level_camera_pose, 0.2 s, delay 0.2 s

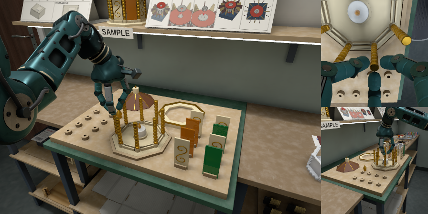R -148 301 537, 0 100 -1, -81 0 -59, 18, tips 0 -17 152, 15 9 152, -14 8 152. Base. Camera 1242, -1 49 87, 100 1 0
R463575384500600499419500441018t500500500i500500500m500500500 B500500500

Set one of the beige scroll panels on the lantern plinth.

R472569378493600499414493449022t500498500i501501500m498501500
